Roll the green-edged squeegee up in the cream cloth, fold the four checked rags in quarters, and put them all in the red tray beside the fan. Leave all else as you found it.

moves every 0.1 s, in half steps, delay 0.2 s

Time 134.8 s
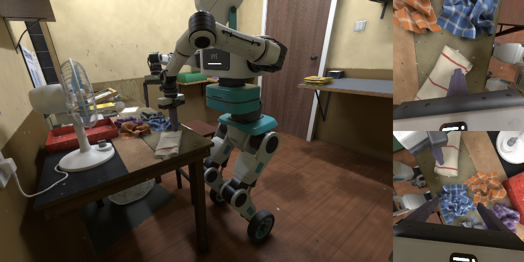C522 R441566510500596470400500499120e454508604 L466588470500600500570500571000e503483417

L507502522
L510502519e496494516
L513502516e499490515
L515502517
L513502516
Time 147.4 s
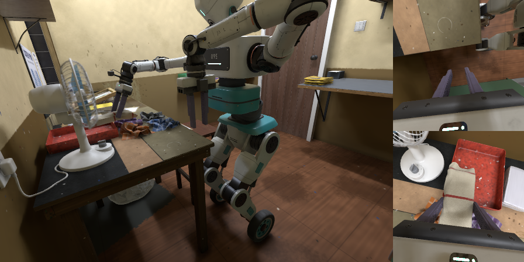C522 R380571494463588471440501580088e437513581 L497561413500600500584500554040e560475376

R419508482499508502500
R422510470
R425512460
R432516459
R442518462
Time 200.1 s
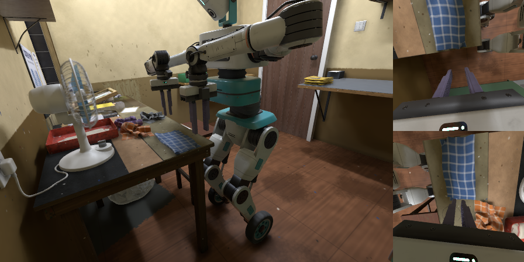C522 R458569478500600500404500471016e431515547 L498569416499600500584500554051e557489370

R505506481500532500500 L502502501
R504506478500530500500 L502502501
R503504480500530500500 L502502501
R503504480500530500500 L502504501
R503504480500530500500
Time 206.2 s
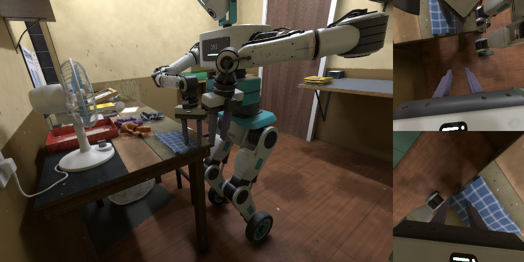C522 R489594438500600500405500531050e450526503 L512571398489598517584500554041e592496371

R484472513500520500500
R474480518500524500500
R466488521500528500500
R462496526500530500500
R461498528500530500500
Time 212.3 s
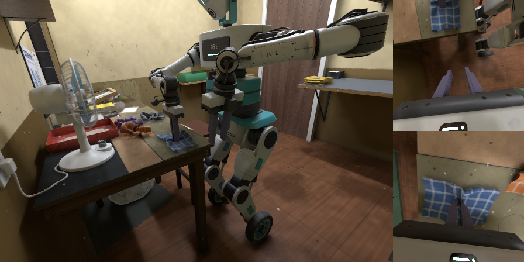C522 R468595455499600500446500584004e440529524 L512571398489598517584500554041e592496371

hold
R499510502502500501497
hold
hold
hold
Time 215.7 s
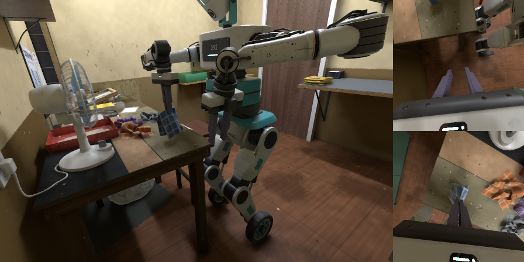C522 R462559461500600500422500562003e432506528 L512571398489598517584500554041e592496371

R490486509500484500500e496474511
R496494505 Le500496500
R499498502501498498500e499500502
Le498492499
hold
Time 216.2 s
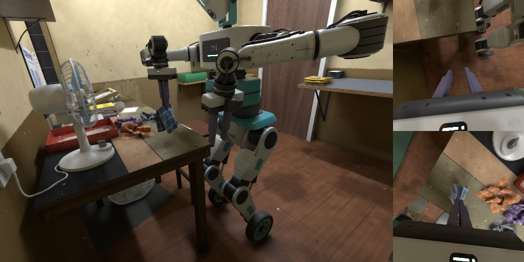C522 R459555463500600500413500549003e431500531 L512571398489598517584500554041e592496371

hold
hold
hold
hold
hold
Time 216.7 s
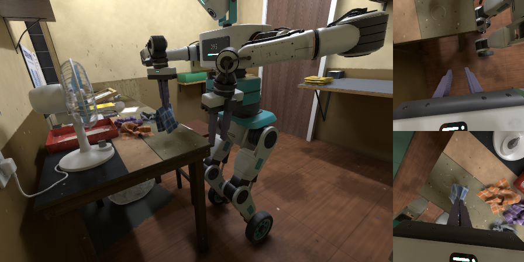C522 R459555463500600501413500549003e431500531 L512571398489598517584500554041e592495371

hold
hold
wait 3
R483498511499492504500
R465494523498484506500
R448490534499478508500
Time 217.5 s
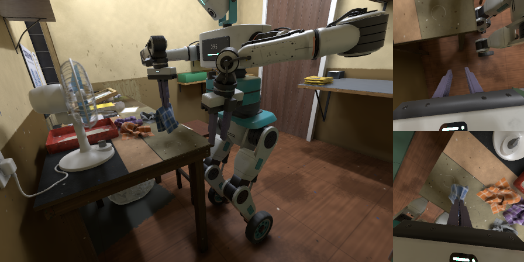C522 R459555463500600501413500549003e431500531 L512571398489598517584500554041e592495371

R435490539498474512500
R430490544497472514500
R429488545498472512500
R429488545499472513500
R430490544499472515500
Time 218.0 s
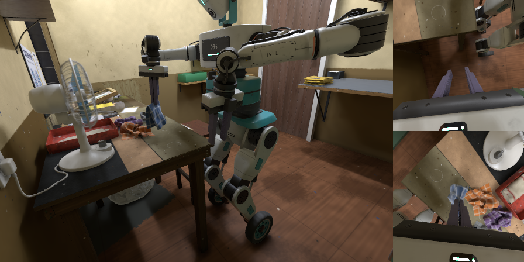C522 R443553474491599497404492528003e429499545 L512571398489598517584500554041e592495371

R432490542497472514500
R432488542498472512500
R431488544499472513500
R430490544499472515500
R428490541497472514500
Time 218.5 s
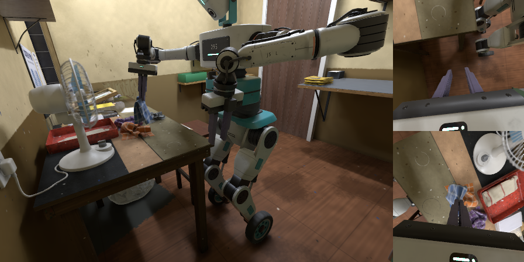C522 R424550486481598491402481502003e431498564 L512571398489598517584500554041e592495371

R425492538497474514500
R419496531498478516500
R412500522499480519500
R410502517499482519500
R410502517499484519500
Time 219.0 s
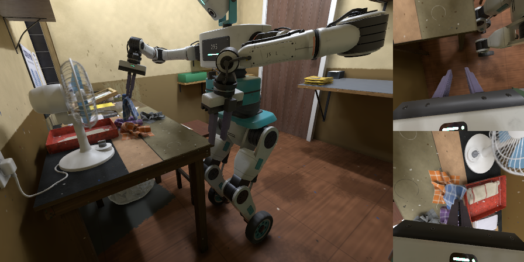C522 R403548496471594483408468480003e436499579 L512571398489598517584500554041e592495371

R409502519498484521500
R407502518497484520500e507498516
R408500516497484520500
R410500517497484520500
R410500517498484521500
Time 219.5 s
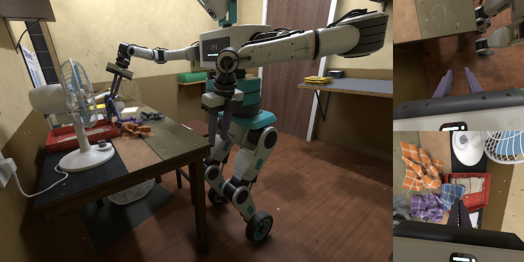C522 R377549501458588476419452466003e438500584 L512571398489598517584500554041e592496371

R411502515498486521500
R414508495495490518500
R418514475494494515500
R423520462493498512500
R423522455493500512500
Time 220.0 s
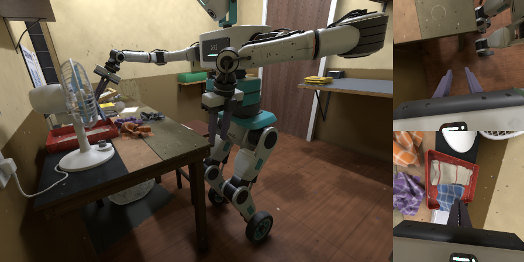C522 R353550503448579468433439459003e438502583 L512571398489598517584500554041e592496371

R424522453493500512500
R427522455493500512500
R445530466494500510500e489514444
R466536476495500507500
R480538484496500505500
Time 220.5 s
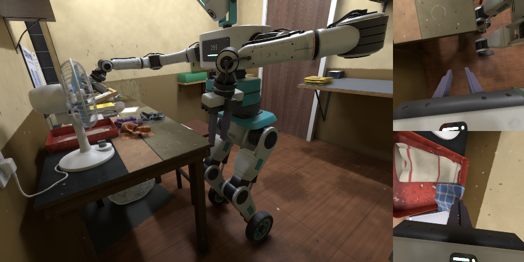C522 R332556492440571463440430462003e432507565 L512571398489598517584500554041e592496371

R489542489
R498540495
R506534502
R510532506
R514530508501500498500
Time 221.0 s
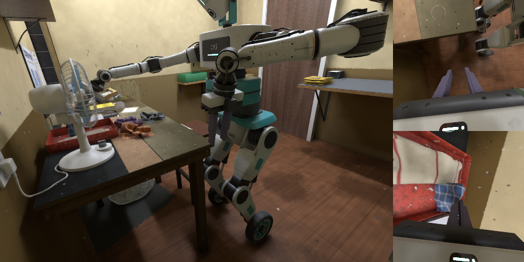C522 R328567490438569462442427463003e431512558 L512571398489598517584500554041e592496371

R516530508501500496500
R515528510502500494500
R519530512505500493500
R521528512505500493500
R521526512505500493500
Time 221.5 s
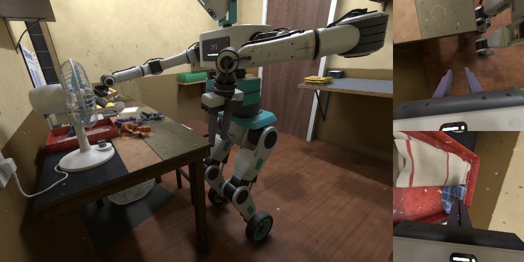C522 R332575492440571463440430462003e432515561 L512571398489598517584500554041e592496371

R521526512505500493500
R520528514505500493500
R520526514505500493500
R523522513505500493500
R524522516505500491500
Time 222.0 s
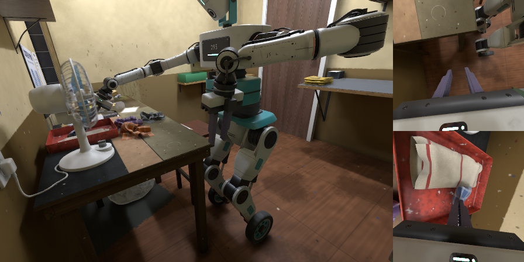C522 R338582496445576466435435459003e433516564 L512571398489598517584500554041e592496371

R526522516505500491500
R524520516505500491500
R519516512503500493500
R514510508502500494500
R507506505
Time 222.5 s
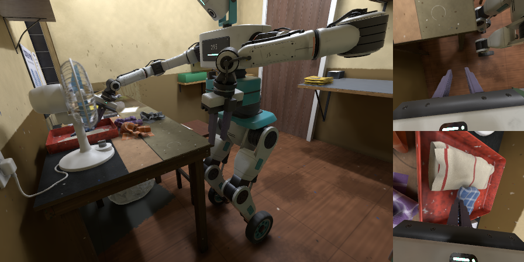C522 R345588500451582470431442457003e434517567 L512571398489598517584500554041e592496371

hold
hold
hold
hold
hold
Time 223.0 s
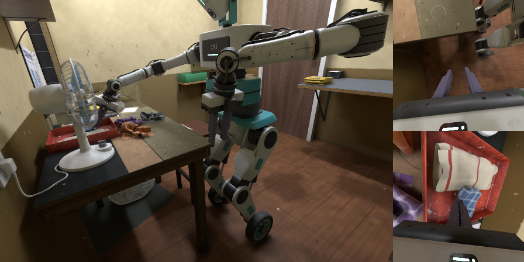C522 R346589501452583471430444456003e434517567 L512571398489598517584500554041e592496371

R506500502
R513500505
R520500510501500498500e502488518
R522500511503500497500
R523500513503500497500
R525502512501498496500
R525502514501498496500
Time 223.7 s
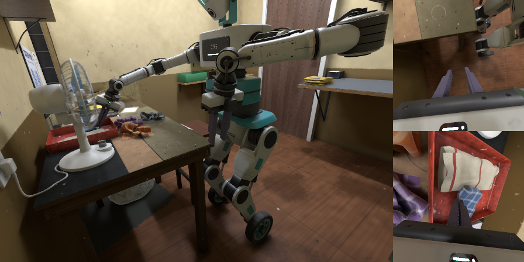C522 R349589502453583471429445456003e435515571 L512571398489598517584500554041e592495371

R524502511501500496500
R518502509
R513500505501500498500
hold
R502500501
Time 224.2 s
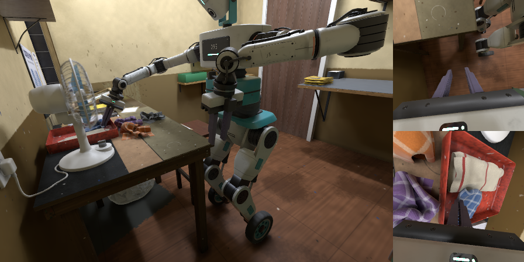C522 R356589505455585472428447455003e437514576 L512571398489598517584500554041e592495371

hold
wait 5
R493488497
R486474492499500502500
R481462488499500504500
R477456487499500504500
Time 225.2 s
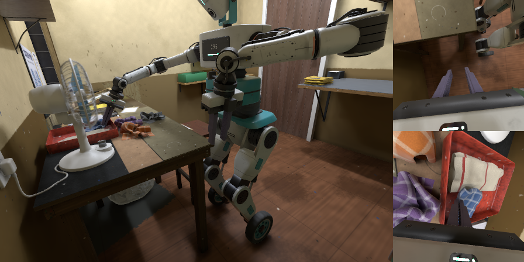C522 R355588505455585472428447455003e437514577 L512571398489598517584500554041e592495371

R475450486497500503500
R475446486497500503500
R482442491499500504500
R490436494
R491432495
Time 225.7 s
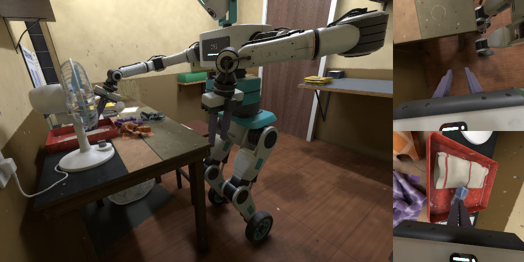C522 R349574502453583470430444456003e435511574 L512571398489598517584500554041e592495371

R496434494
R519442495501500498500
R548450493e507474526
R567456494503498497500
R576460491504498495500
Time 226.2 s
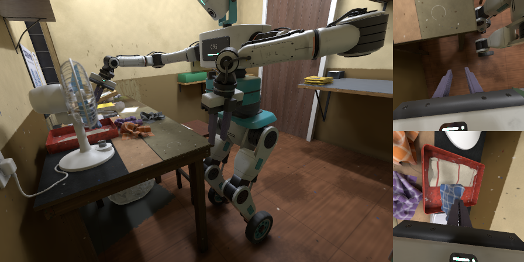C522 R351557500452583471429444456003e434506574 L512571398489598517584500554041e592495371

R580466486503500493500
R581472480503500493500
R581486469504500495500
R579498457504500495500
R578504453503500493500
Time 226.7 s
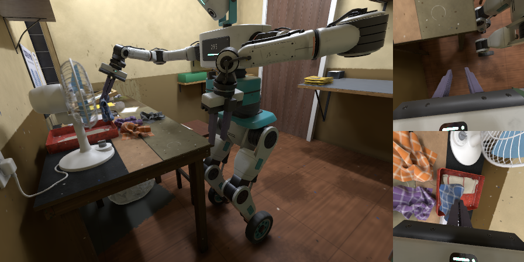C522 R372548496455585473428448455003e437501580 L512571398489598517584500554041e592495371

R579504451503500493500
R579504451502498494500e487492467
R578504453504498495500
R577504455504500495500
R578504453502500494500
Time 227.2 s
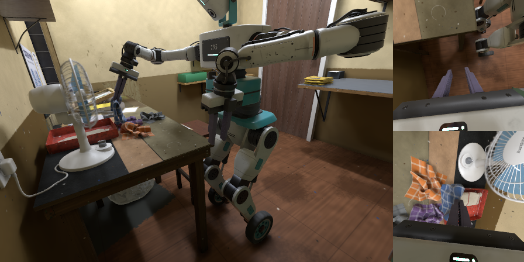C522 R394548483459588475425453453003e434500574 L512571398489598517584500554041e592496371

R576504452502500494500
R576504452502500494500
R578504453504498495500
R578504453504498495500
R578504453502500494500
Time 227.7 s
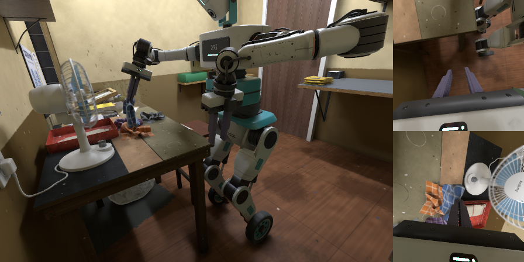C522 R415549470463590478423457452003e430500561 L512571398489598517584500554041e592496371

R573506451502500494500
R551522440e503500426
R527540429497500501500 Le500496500
R515544422496500505500
R515544427496498505500
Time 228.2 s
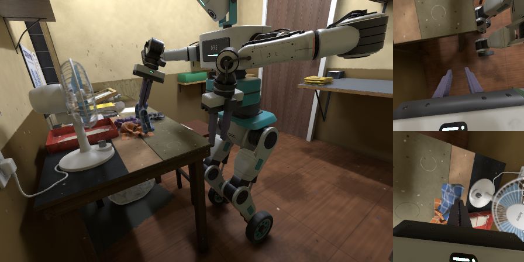C522 R432553455466592480422461451003e430500541 L512571398489598517584500554041e592496371

R517546444496498505500
R516542465496500505500
R518538488494500504500
R519536505
R518538514497500503500
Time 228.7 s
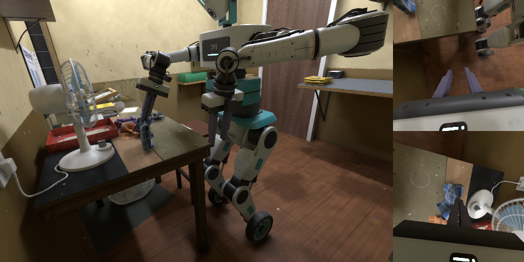C522 R437565440462590477424456452003e433505525 L512571398489598517584500554041e592495371

R520536514498500506500
R524534516
R526532516499500502500
R526532516499500502500
R526532516499500504500
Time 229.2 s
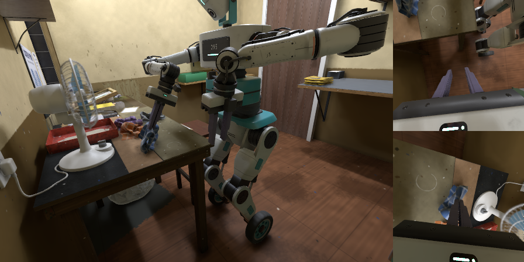C522 R443575444459588475426452454003e434512526 L512571398489598517584500554041e592495371

R526532516499500504500
R526530516499500504500
R528530517
R528528517499500502500
R533522521500500500500
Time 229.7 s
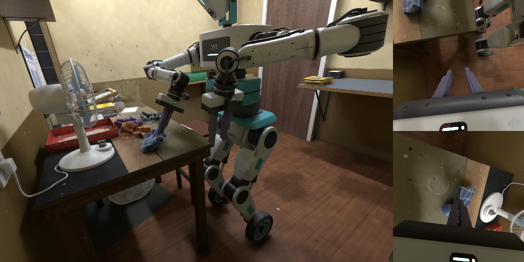C522 R450584449456586473427449455003e435518527 L512571398489598517584500554041e592495371

R536514524501500498500
R537512525501500496500
R538512523503500497500
R538512523503500497500
R536512523503500497500
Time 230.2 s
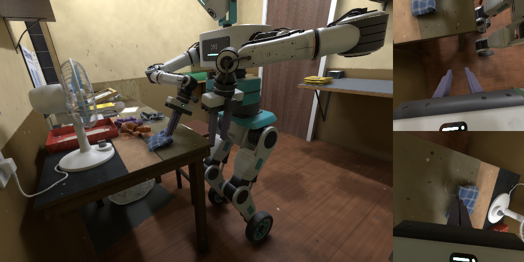C522 R459589455457586474427449455003e437523527 L512571398489598517584500554041e592495371

R528508517501500496500
R519506512
R510504508
hold
R500500500
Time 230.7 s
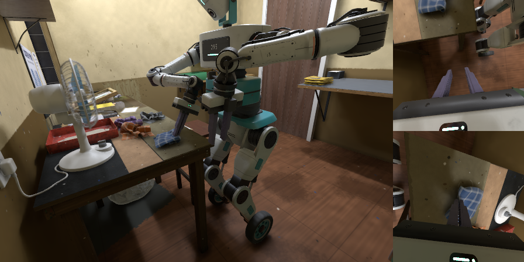C522 R467591459459588475426452454003e438526526 L512571398489598517584500554041e592495371

hold
hold
R500500500500498500517
hold
hold
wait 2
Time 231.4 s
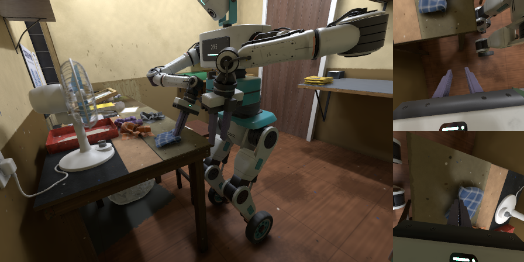C522 R467591459459588474426452453003e438527526 L512571398489598517584500554041e592495371

hold
hold
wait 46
R506500502501500498500
R510500506504500495500
R515500510505500493500e500494496
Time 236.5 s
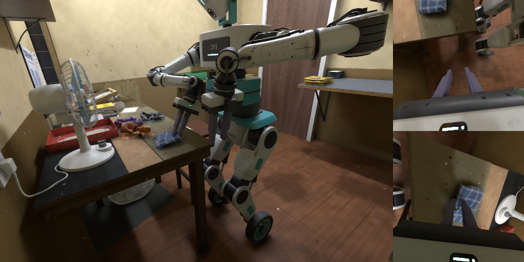C522 R467591459459588474426452453020e438527526 L512571398489598517584500554041e592495371

R517500511505500493500
R519500512505500493500
R521498512505502491500
R518488514507500488500
R512478513510500485500
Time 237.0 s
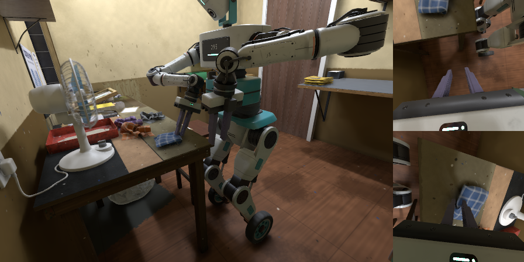C522 R471591462464591478423458451020e438526525 L512571398489598517584500554041e592495371

R508470514511502483500
R502466511512504481500
R488466504508512484500
R473468498505522487500
R465472495504526489500
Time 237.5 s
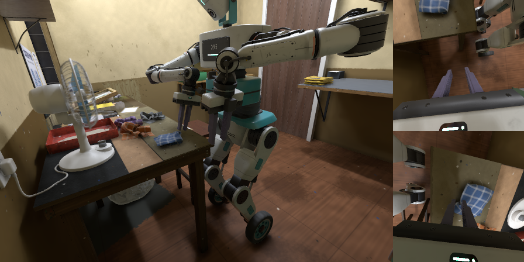C522 R475585465478597487417474450020e437523528 L512571398489598517584500554041e592495371

R464472494502526488500
R464472494502528488500
R464472494504528489500
R464472494504526491500
R465472495502526490500e491470507
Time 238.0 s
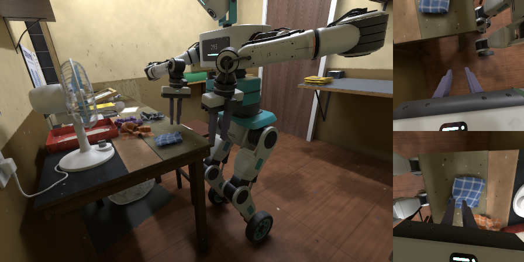C522 R466576464488599494406486470020e434520531 L512571398489598517584500554041e592495371

R465472495502526488500e489460506
R466472493504526489500e492468503
R472478494503522493500
R482484497501514496500
R492492499501506498500
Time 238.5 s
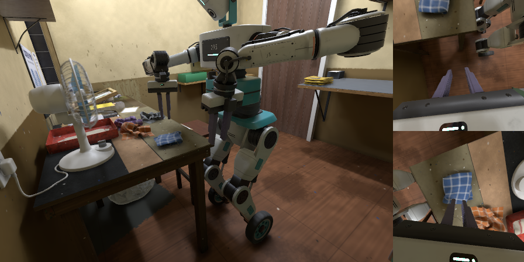C522 R456569463498600500400498495020e432513533 L512571398489598517584500554041e592495371

R496498499
hold
hold
hold
R496518509500500500495
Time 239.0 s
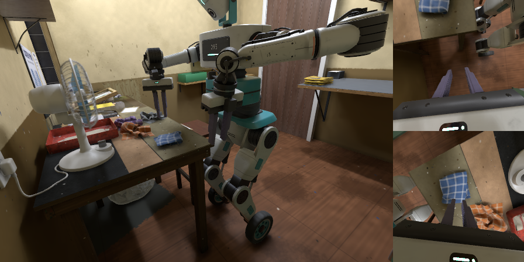C522 R453566462500600500400500501020e432511533 L512571398489598517584500554041e592495371

R490540520500498500500
R484560530500496500500
R480572535500494500500
R483574534500494500495
R484570530500496500500
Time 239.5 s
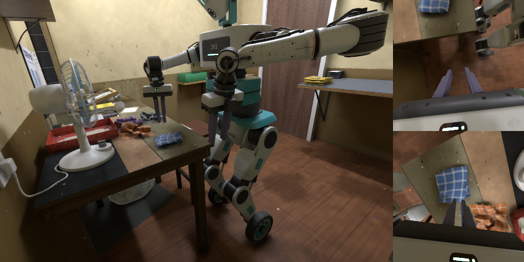C522 R451576467500600501400500499015e432515538 L512571398489598517584500554041e592495371

R489558517500498500497
R495548507
R499534502500500500497
R499522502
R500512500
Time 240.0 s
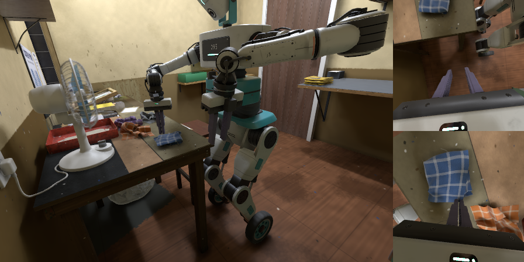C522 R448593473500600501400500496000e434523546 L512571398489598517584500554041e592495371

R500504500
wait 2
R500500500
R500502500
R500506500
R500508500
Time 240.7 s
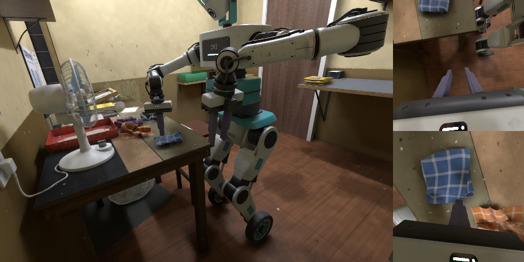C522 R448595473500600501400500496000e434524546 L512571398489598517584500554041e592495371

R500508500
R500508500500500500500
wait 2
R498506499
R494506498
R489504496
R485504494
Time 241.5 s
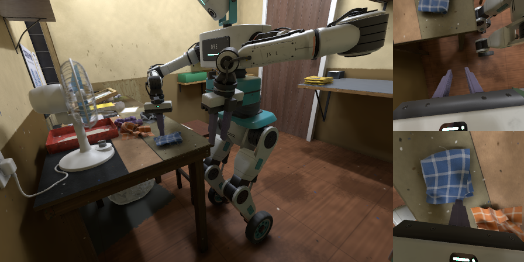C522 R448595473500600500400500496000e434524546 L512571398489598517584500554041e592495371

R483504494
R483504494
R483504494
R481504493
R483506494
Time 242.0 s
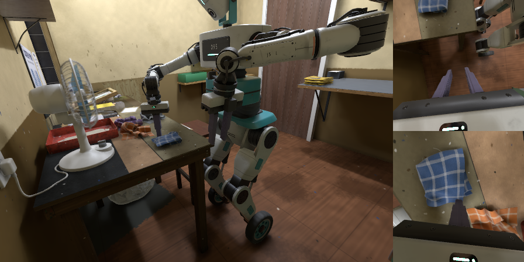C522 R444595471500600500400500496000e434524545 L512571398489598517584500554041e592495371

R489506496
R494506498
hold
hold
hold
